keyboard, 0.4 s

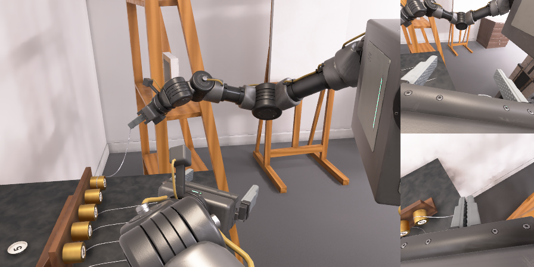R -240 423 1094, -78 58 22, 28 0 96, 3. L 25 315 518, 39 19 90, 91 6 -40, 110. Base. Camera 621, -1 39 92, 100 3 0

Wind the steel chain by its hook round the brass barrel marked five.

R> d23 f69 s54 q4 l2 z2
